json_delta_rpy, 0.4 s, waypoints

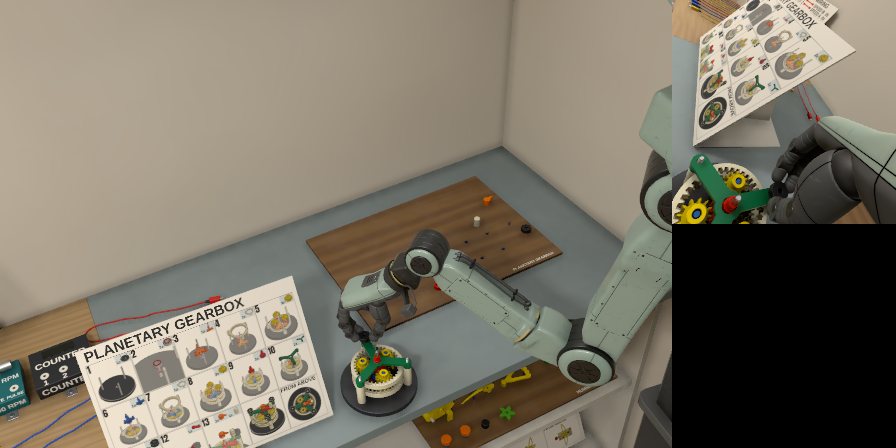R 397 408 102, 0 1 -100, 57 82 1, 16, tips 20 38 148, 31 74 149, 8 72 150, -13 49 74. Base. Camera -620 694 1271, 75 -18 -64, -30 -95 -8

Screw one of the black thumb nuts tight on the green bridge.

{"arm": {"position": {"x": -0.5, "y": 0.9, "z": -0.2}, "rotation": {"roll": -0.4, "pitch": -0.2, "yaw": -8.9}, "grip": 0.00, "thumb": {"thumb_x": 1.0, "thumb_y": 15.2, "thumb_z": -4.8}, "index": {"index_x": -1.0, "index_y": -6.0, "index_z": -1.8}, "middle": {"middle_x": -0.7, "middle_y": -8.3, "middle_z": -3.5}, "ring": {"ring_x": 0.0, "ring_y": 1.4, "ring_z": -4.5}}, "base": {"forward": -0.1, "left": 0.0, "turn_left": 0.0}}
